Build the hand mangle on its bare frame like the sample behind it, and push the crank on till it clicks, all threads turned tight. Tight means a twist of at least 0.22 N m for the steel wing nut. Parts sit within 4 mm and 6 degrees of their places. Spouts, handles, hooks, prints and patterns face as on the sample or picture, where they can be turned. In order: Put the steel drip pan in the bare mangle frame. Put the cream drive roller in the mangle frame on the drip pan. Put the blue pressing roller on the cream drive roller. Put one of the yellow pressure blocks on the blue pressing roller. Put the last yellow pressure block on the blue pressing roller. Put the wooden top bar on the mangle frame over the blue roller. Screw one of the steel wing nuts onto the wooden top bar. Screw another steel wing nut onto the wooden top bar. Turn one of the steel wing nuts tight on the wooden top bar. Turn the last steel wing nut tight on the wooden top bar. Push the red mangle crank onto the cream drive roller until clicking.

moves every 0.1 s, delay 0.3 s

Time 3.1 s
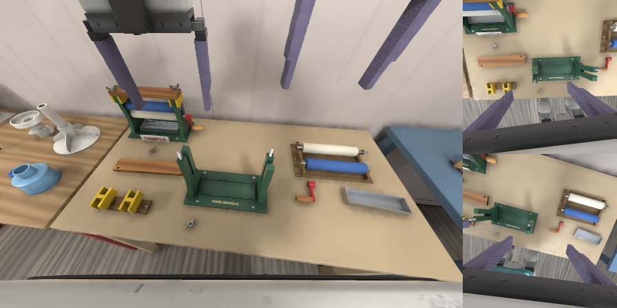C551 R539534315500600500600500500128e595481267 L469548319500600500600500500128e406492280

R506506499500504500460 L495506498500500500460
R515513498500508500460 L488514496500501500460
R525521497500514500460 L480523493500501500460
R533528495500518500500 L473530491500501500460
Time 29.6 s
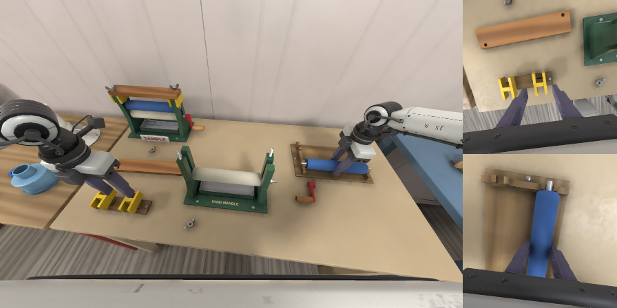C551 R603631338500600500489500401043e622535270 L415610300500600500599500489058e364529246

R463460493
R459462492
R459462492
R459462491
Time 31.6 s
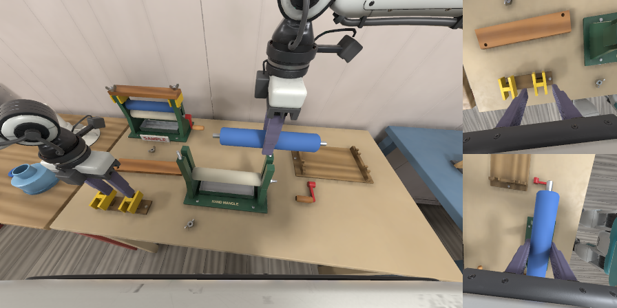C551 R515573314501600500489500401043e583502291 L415610300500600500599500489058e364529246

R476510505e477506506
R489504504e490504503
Re498501501
hold
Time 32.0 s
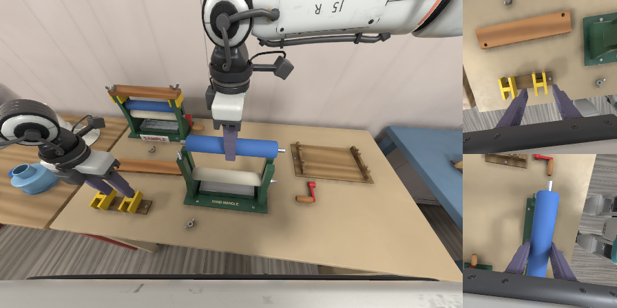C551 R496580316501600500489500401043e567505296 L415610300500600500599500489058e364529246

hold
R501507499 L500509500
R502515499 L500519500
R501517500 L500528499
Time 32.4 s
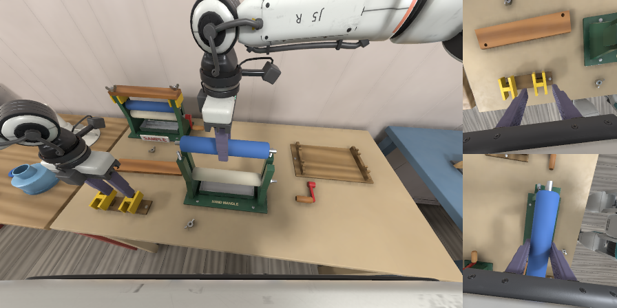C551 R494581316500600500489500401043e567506296 L415610300500600500599500489058e364529246

R500514500 L500532499e501511506
R500513499 L500529499
R500514500 L500522500500500500460
R500517500 L500512500501500500460
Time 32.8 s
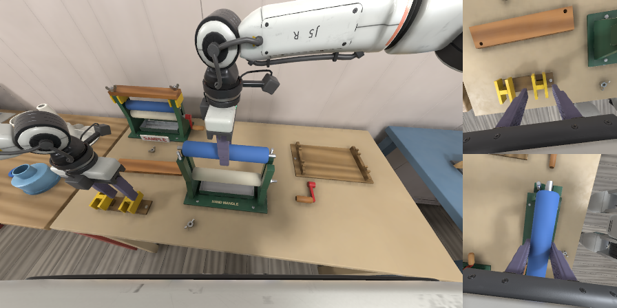C551 R495587316500600500489500401043e567509297 L415619300500600500599500489058e365532249

R500521499 L500505500501500500460
R500526500
R500528500e495511504 L500500500500500500460
R501523500 L500499500500500500490
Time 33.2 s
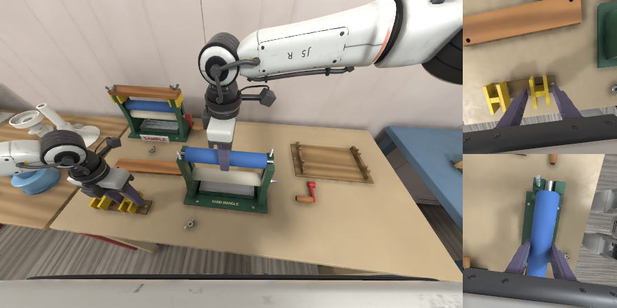C551 R495595316500600500489500401043e567513299 L415627300500600500599500489057e365533250

R500515499500500500500 L500499500500500500490
R500507499 L501499500500500500490
hold
L500500500
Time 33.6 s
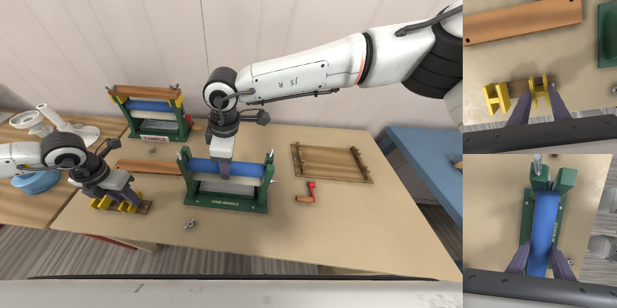C551 R495606316500600500489500401043e565517300 L415628300500600500599500489037e365533250

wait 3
R500500500500500500521
hold
hold
L500498500
L500491500
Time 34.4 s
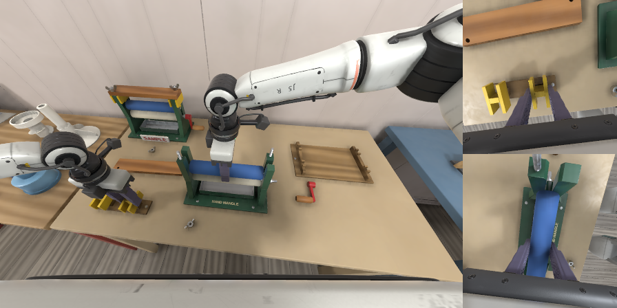C551 R495607316500600500489500401043e565517300 L415628300500600500599500489037e365533251

R500498500 L501482500
R500491500 L506476499
R500483500 L514473498
R500474500 L529472498
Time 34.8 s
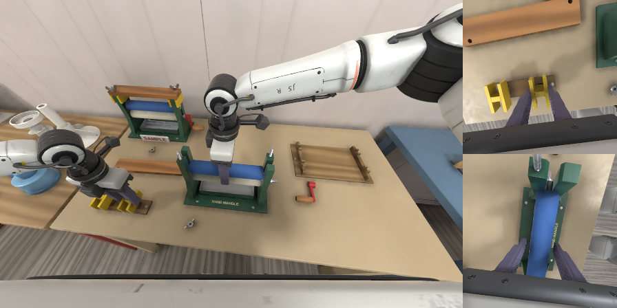C551 R495607316500600500489500401064e565517300 L415624300500600501599500489037e365533249

R503469501 L541474497
R513469501 L546475496e517481534
R526472502500500500506 L547476496e520480535
R538474503 L547475497e524480535
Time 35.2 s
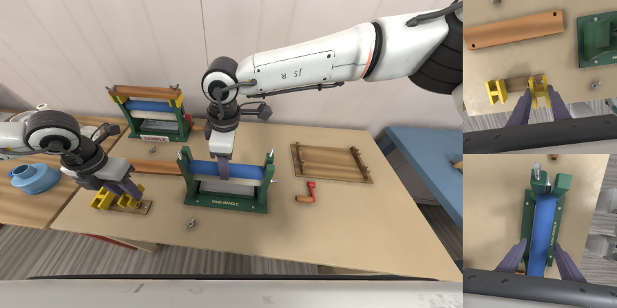C551 R495596316500600500489500401064e567512299 L427612299499600501599501489037e368529256

R545476504 L547475498e527479534
R550482505 L547475499e532479533
R552487506 L547475500e535479531
R553495507499500499500 L546475501e538480528
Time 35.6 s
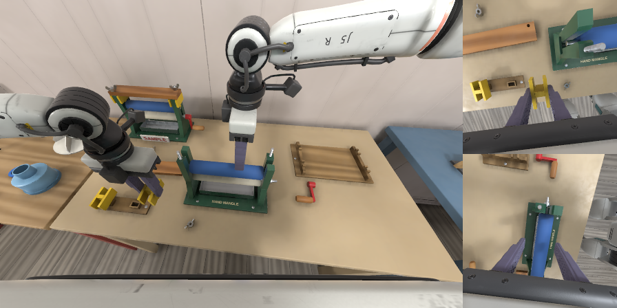C551 R510585318500600501489501401070e582507294 L447601298499600500599501489037e379519272

R553501508 L546475503e538481524
R552508509 L547476505e540484522
R551511510 L547476507e542484519
R551514511 L546476509e542485515
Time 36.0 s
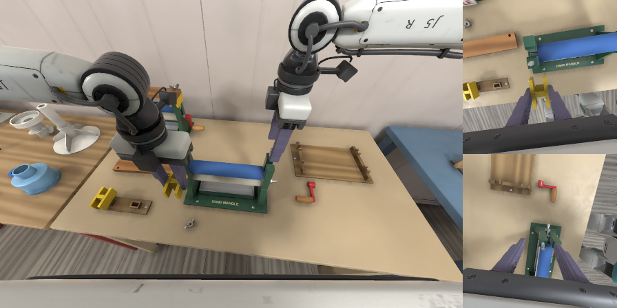C551 R533582321500600500489500401070e600509286 L468590298499600500599501489037e395510284

R550516512 L546477510e543486512
R550517512 L547479511
R550517513 L548480512
R550518512 L548486514
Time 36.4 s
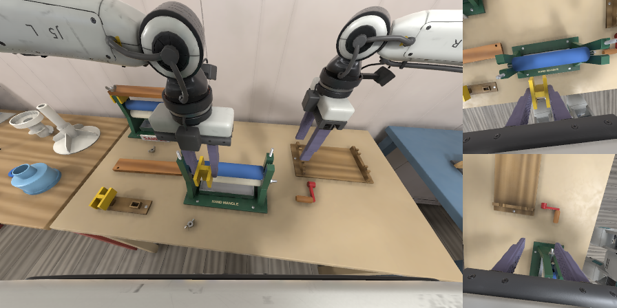C551 R556587325500600500489500401070e613515277 L488580302499600500599501489037e415503292

R549517512e514509485 L549492515
R548517512 L548498515
R545515512 L545501515
R535513509 L535503512
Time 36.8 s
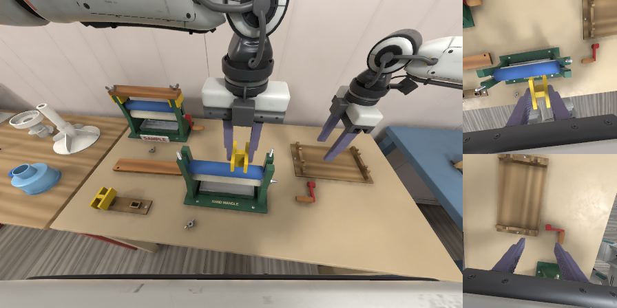C551 R578595331500600500489500401070e621520270 L509573308499600499599501489037e436502295

R524509506 L524504508
R511503503 L511502505
R503500501
hold
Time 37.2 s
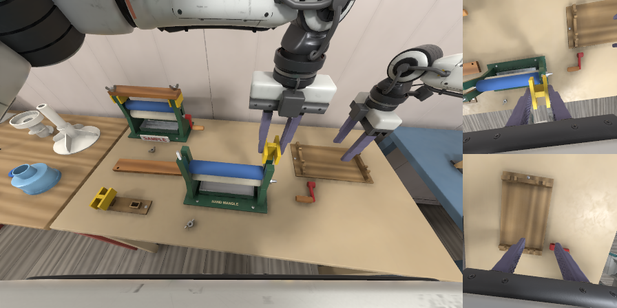C551 R593601335500600500489500401070e624524267 L525574312499600500599501489037e452505295

hold
L500507500
L500513500
L500514500e501503501
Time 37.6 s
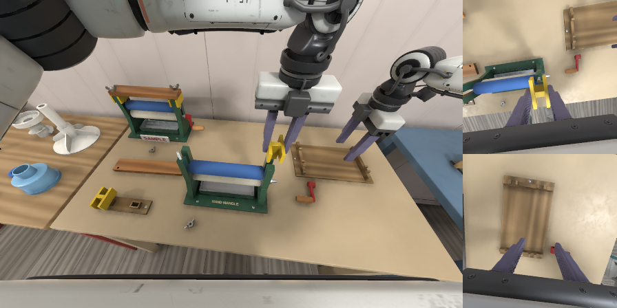C551 R594601335500600500489500401070e624524267 L526574313500600500599500489037e453506295

L500513500
L500512500
L500512500
L500512500
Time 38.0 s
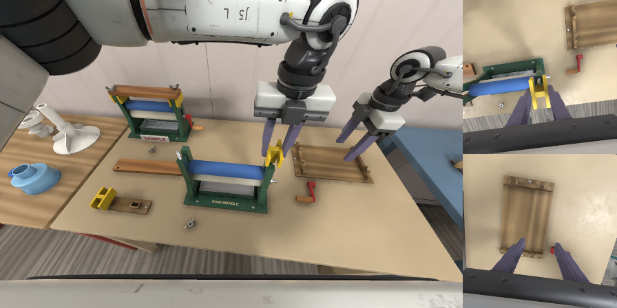C551 R594601335500600500489500401070e624524267 L526580313500600500599500489037e453507296

L500512500
L500515500
L500518500
L500516500
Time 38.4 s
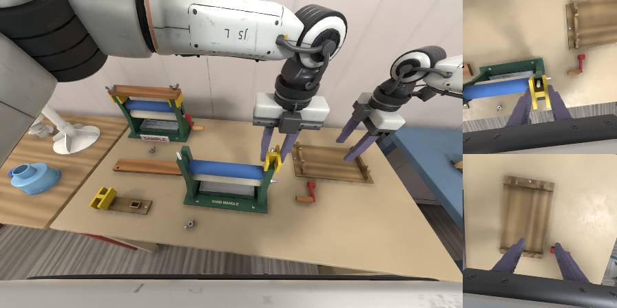C551 R594601335500600500489500401070e624524267 L526585313500600500599500489037e453510297

L500512500
L500506500
L500502500
hold
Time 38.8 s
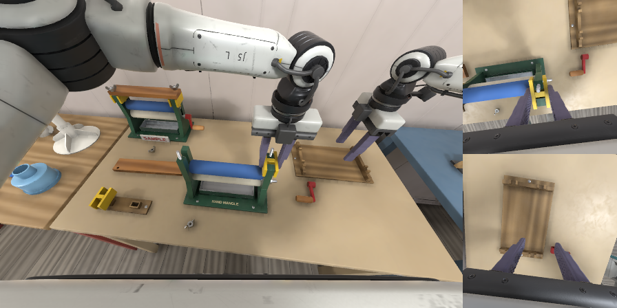C551 R594601335500600500489500401070e624524267 L526592313500600500599500489037e453513298

hold
L500500500500500500521
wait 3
L500499500
L500498500
L500491500
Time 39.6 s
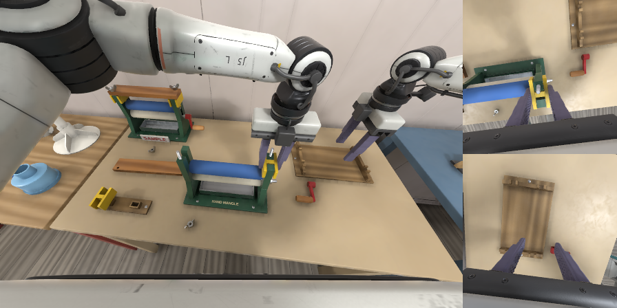C551 R594601335500600500489500401070e624524267 L526592313500600500599500489055e453513298

L499482500
L496475498
L490474495
L476483489e474485498
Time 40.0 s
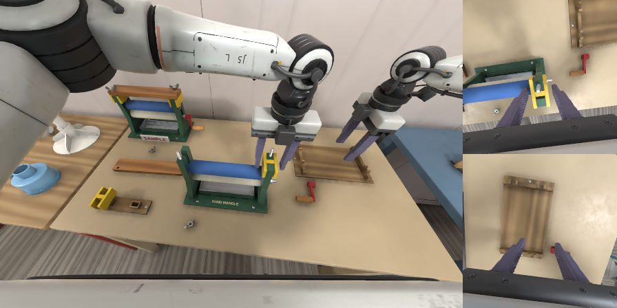C551 R594601335500600500489500401070e624524267 L526590313500600500599500489058e453511298

L461494485e460487499
L451503486e451494499
L446508490e448499497
L445511492e448502494
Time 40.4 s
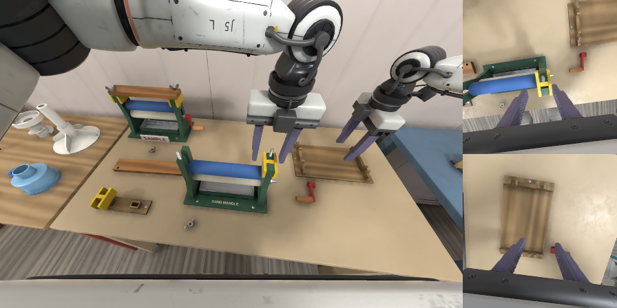C551 R594601335500600500489500401070e624524267 L518581310500600501599500489058e442505297

R500500500 L445512493e448504491
L445513494e449506487
L445513495e450507483
L446513496
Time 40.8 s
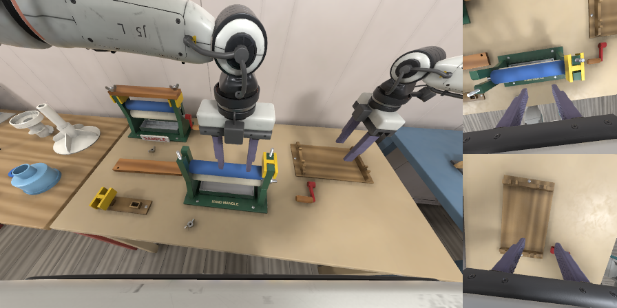C551 R594601335500600500489500401070e624524267 L495584305501600501599500489058e418506294

L446513498
L446513498
L446513498
L445514499e460514465
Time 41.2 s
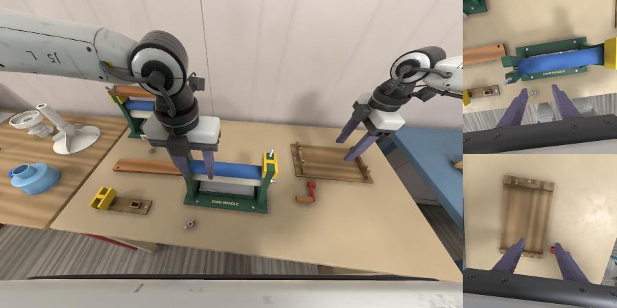C551 R594601335500600500489500401070e624524267 L471590303501600501599499489058e396510285

L445514500
L446513500
L446513500
L446513500
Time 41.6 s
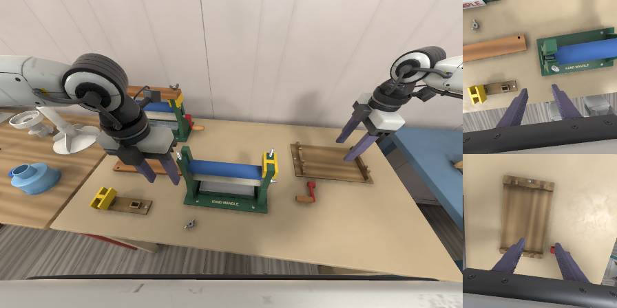C551 R594601335500600500489500401070e624524267 L447596303501600500599499489058e377518269

L446513501
L445513501
L445514501
L447514501
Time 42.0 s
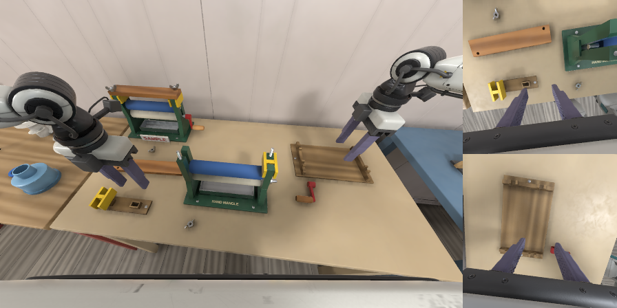C551 R594601335500600500489500401070e624524267 L424602302501600500599499489058e366527251

L450512500
L461509500
L473506501
L487503501
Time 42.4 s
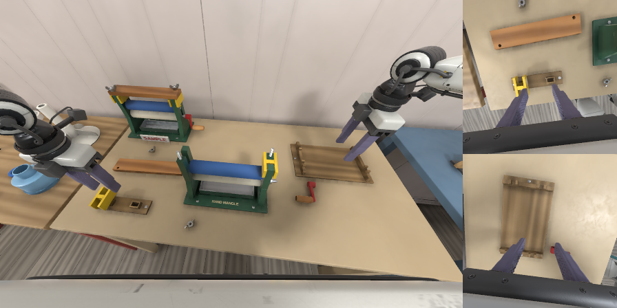C551 R594601335500600500489500401070e624524267 L400608303501600500599499489058e362534236

hold
L500500500
hold
L500501500
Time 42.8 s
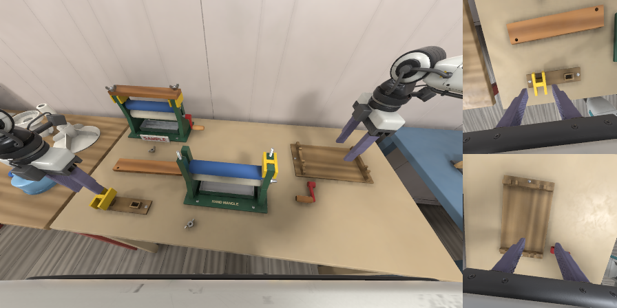C551 R594601335500600500489500401070e624524267 L390610303500600500599500489058e361535233

L501508500
L501518500
L500527501
L500532501
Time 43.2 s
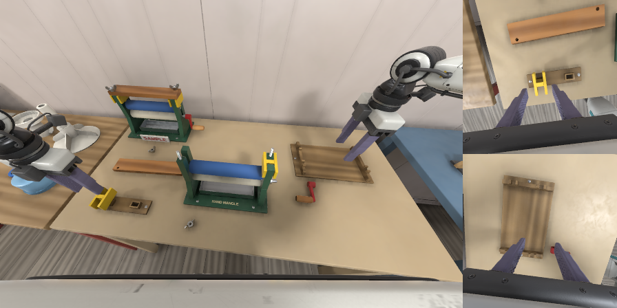C551 R594601335500600500489500401070e624524267 L390612303500600500599500489058e361535234

L500529500
L500522500500500500460
L500512500500500500460
L500505500500500500460
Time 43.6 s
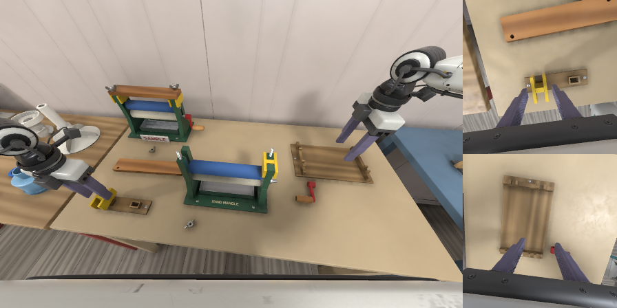C551 R594601335500600500489500401070e624524267 L390624303500600500599500489058e362536236

L500501500500500500460
L500500500500500500463
hold
hold
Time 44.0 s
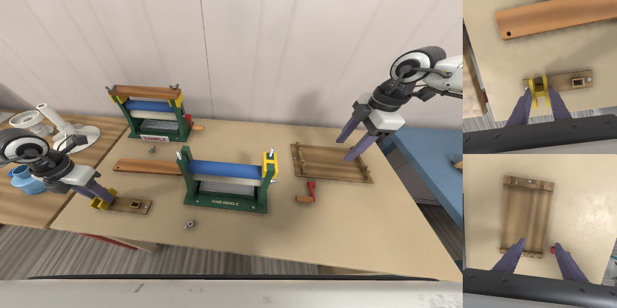C551 R594601335500600500489500401070e624524267 L390627303500600500599500489037e362536238

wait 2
L500491500
L501481500
L507472503
L515468505
L527467509
L537467511e506486525
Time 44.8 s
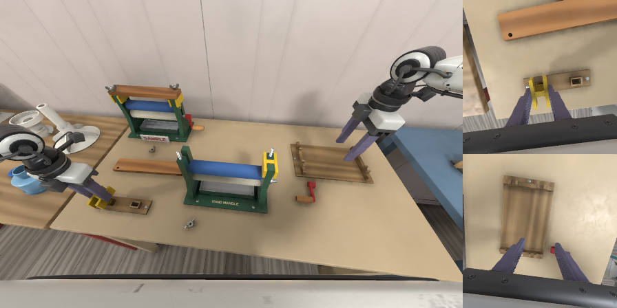C551 R594601335500600500489500401070e624524267 L391622303500600500599500489037e362536236

L540467513
L540467513
L540468513
L540467513
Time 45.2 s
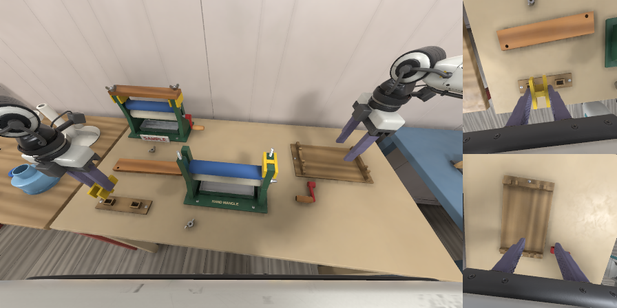C551 R594601335500600500489500401070e624524267 L403607307499600500599501489037e364530246

L541467513
L541467513e521477531
L541468513e524475530
L541468512e526477528
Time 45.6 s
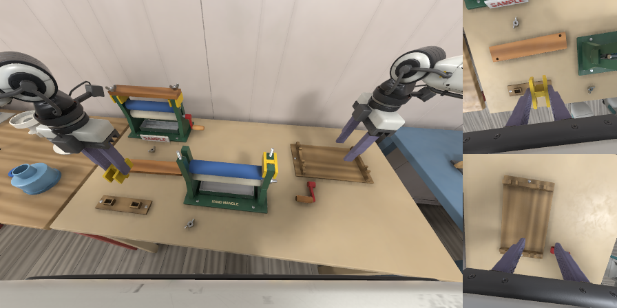C551 R594601335500600500489500401070e624524267 L421593313499600500599501489037e371523261

L542470511e529479527
L544474510e531481526
L547484506e533485526
L547495502e532489523
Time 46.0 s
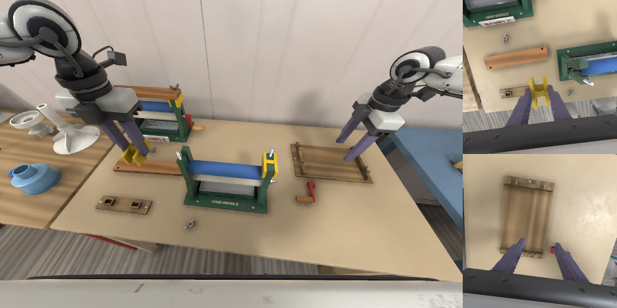C551 R594601335500600500489500401070e624524267 L439579318499600499599501489037e382512273

L538501499
L525503498
L512503499
hold
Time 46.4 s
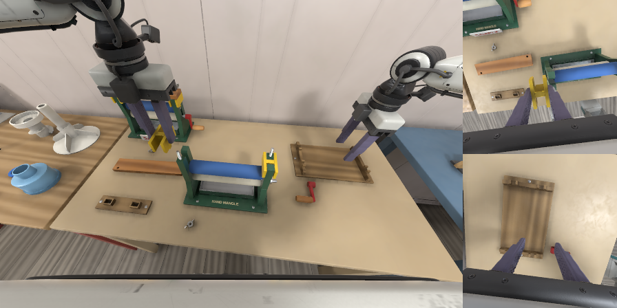C551 R594601335500600500489500401070e624524267 L459573320499600500599501489037e396507283

hold
hold
L500506500
L500512500
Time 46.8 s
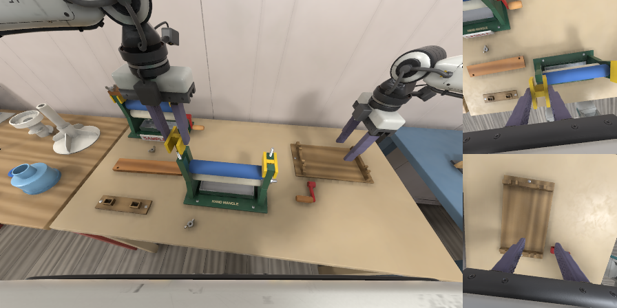C551 R594601335500600500489500401070e624524267 L464574320500600500599500489037e398507285

L499514500
L499512500
L500512499
L500512499
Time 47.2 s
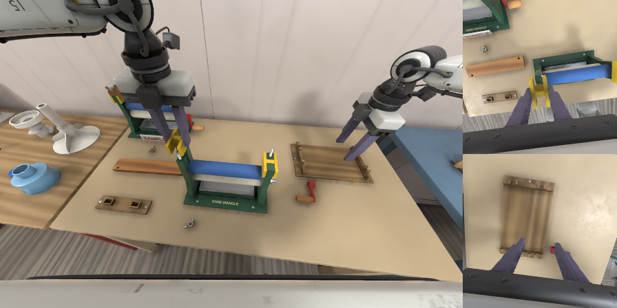C551 R594601335500600500489500401070e624524267 L464577320500600500599500489037e397509285

L500512500
L500512501
L500515500
L500518500e500504502
